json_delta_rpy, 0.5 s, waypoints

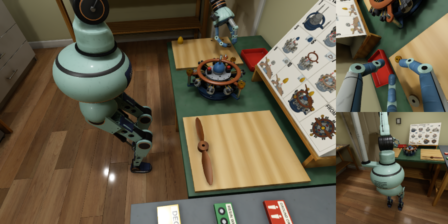R 538 48 894, 29 -61 -73, -24 70 -68, 37, tips 0 -27 147, 23 13 147, -23 13 146. Base. Camera 204 -758 1342, 2 67 -74, 100 -8 -4

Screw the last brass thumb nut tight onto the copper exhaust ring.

{"arm": {"position": {"x": 10.5, "y": -20.4, "z": -1.4}, "rotation": {"roll": 31.6, "pitch": 13.7, "yaw": -2.7}, "grip": 0.27, "thumb": {"thumb_x": 0.0, "thumb_y": -0.3, "thumb_z": 0.2}, "index": {"index_x": 0.3, "index_y": 0.2, "index_z": 0.1}, "middle": {"middle_x": -0.3, "middle_y": 0.2, "middle_z": 0.1}}, "base": {"forward": -0.1, "left": 0.0, "turn_left": 0.0}}
